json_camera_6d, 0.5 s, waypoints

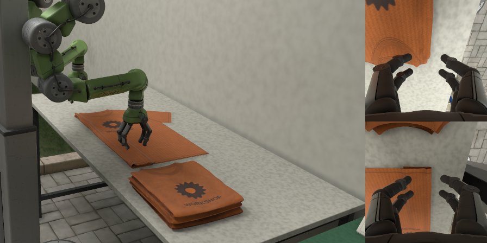R -190 84 1713, -8 94 34, -83 13 -54, 58, tips 18 -37 146, 18 37 147, -18 37 147, -18 -37 147. L -522 -113 2180, -8 94 34, -83 12 -54, 58, tips 19 37 146, 18 -37 146, -18 -37 146, -18 37 147. Base. Camera 775, 8 -94 -34
{"right": {"position": [-0.190, 0.084, 1.713], "rotation": [0.551, 0.328, -0.768, -0.831, 0.129, -0.541], "gripper": 0.058, "thumb": [0.018, -0.037, 0.146], "index": [0.018, 0.037, 0.147], "middle": [-0.018, 0.037, 0.147], "ring": [-0.018, -0.037, 0.147]}, "left": {"position": [-0.522, -0.113, 2.180], "rotation": [0.546, 0.327, -0.771, -0.833, 0.122, -0.539], "gripper": 0.058, "thumb": [0.019, 0.037, 0.146], "index": [0.018, -0.037, 0.146], "middle": [-0.018, -0.037, 0.146], "ring": [-0.018, 0.037, 0.147]}, "base": [0.000, 0.000, 0.000]}

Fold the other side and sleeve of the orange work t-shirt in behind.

{"right": {"position": [-0.035, 0.018, 1.801], "rotation": [0.550, 0.328, -0.768, -0.831, 0.128, -0.541], "gripper": 0.058, "thumb": [0.018, -0.037, 0.147], "index": [0.018, 0.038, 0.147], "middle": [-0.018, 0.037, 0.147], "ring": [-0.018, -0.037, 0.147]}, "left": {"position": [-0.358, -0.174, 2.261], "rotation": [0.546, 0.326, -0.772, -0.834, 0.124, -0.538], "gripper": 0.059, "thumb": [0.019, 0.037, 0.146], "index": [0.018, -0.037, 0.147], "middle": [-0.018, -0.038, 0.146], "ring": [-0.018, 0.037, 0.147]}, "base": [0.000, 0.000, 0.000]}
